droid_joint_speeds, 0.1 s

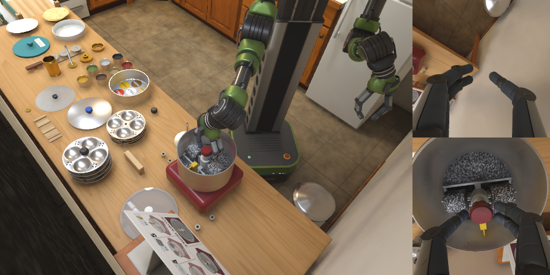R joints 21 52 35 -34 -101 -61, 665 -507 226, 9 -2 -100, 77 63 6, 45, tips 0 -32 146, 12 30 146, -12 30 147. L joints -26 22 104 -45 -107 -94, 603 57 337, 33 -11 -94, 28 96 -1, 28, tips 0 23 146, 12 -23 147, -12 -22 146. Torso joints 833. Base. Camera 1250 -586 1064, -61 8 -79, 6 100 5

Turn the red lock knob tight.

[0.03, -0.62, 1.14, 0.12, 0.93, -2.07, 0.64, 0.000, 0.000, 0.000, 0.000, 0.000, 0.000, 0.000, 0.000, 0.000, 0.00, 0.00, 0.01, 0.00, 0.00, 0.00, 0.78, 0.000, 0.000, 0.000, 0.000, 0.000, 0.000, 0.000, 0.000, 0.000, 0.000, 0.000, 0.000, 0.00]
